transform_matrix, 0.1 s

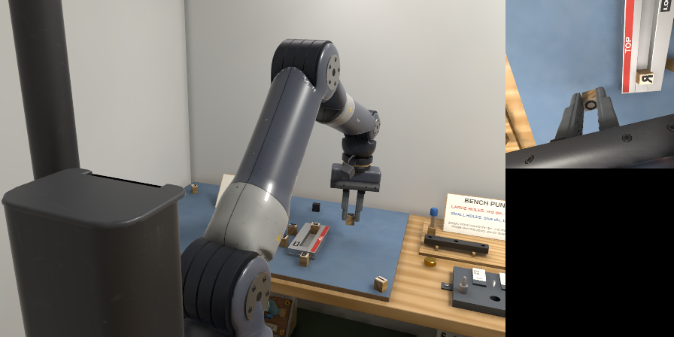R 611 -50 79, 1 4 -100, -28 96 3, 19. Base. Camera -446 -283 537, 86 40 -31, 42 -91 0
matrix: -0.961 -0.276 0.006 0.611 -0.276 0.961 0.036 -0.050 -0.016 0.033 -0.999 0.079; gripper: 0.019
base: 0.000 0.000 0.000

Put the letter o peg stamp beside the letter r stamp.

matrix: -0.990 -0.142 0.000 0.588 -0.141 0.988 0.069 -0.002 -0.009 0.068 -0.998 0.080; gripper: 0.000
